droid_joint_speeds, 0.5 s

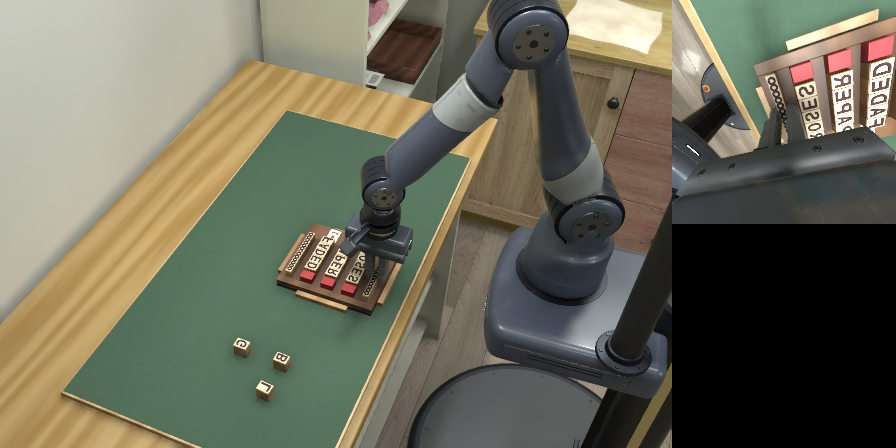R joints -20 30 112 0 38 -66, 379 117 47, 1 0 -100, 100 -6 1, 11. Torso joints 528. Base. Camera 151 1019 1079, 23 -68 -70, -94 -33 1

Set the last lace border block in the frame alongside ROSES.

[0.00, -0.01, 0.00, 0.00, 0.01, 0.00, 0.77, 0.000, 0.000, 0.000, 0.000]
